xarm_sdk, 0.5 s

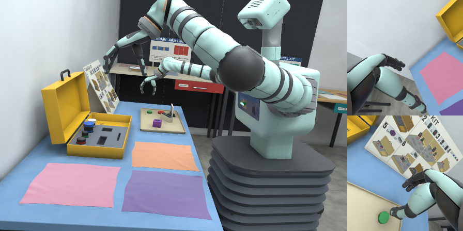R 395 -693 135, 1 0 -100, 94 -35 1, 50, tips 13 8 104, 18 71 105, 4 71 105. L 548 153 372, 0 0 -100, -100 0 0, 81, tips 13 10 103, 18 -89 104, 3 -90 105. Base. Camera 566 955 488, -19 -94 -28, -98 17 11
right.set_servo_cartesian([394.8, -693.1, 135.0, 179.6, -0.3, 69.3])
right.set_gripper_position(525)
right.move_thumb(12.5, 8.3, 104.4)
right.move_index(17.5, 70.7, 105.2)
right.move_middle(3.6, 70.8, 105.1)
left.set_servo_cartesian([547.9, 152.7, 371.8, 179.9, 0.0, -90.0])
left.set_gripper_position(850)
left.move_thumb(12.7, 10.3, 103.3)
left.move_index(17.8, -89.0, 104.3)
left.move_middle(3.4, -89.5, 105.3)
base.move(0.0, 0.0, 0.0)

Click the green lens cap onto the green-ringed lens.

right.set_servo_cartesian([375.6, -722.8, 74.3, 179.9, -0.3, 67.6])
right.move_index(17.5, 70.9, 105.2)
right.move_middle(3.9, 70.6, 105.1)
left.set_servo_cartesian([547.9, 152.9, 371.8, 179.9, 0.0, -89.9])
base.move(0.0, 0.1, 0.0)
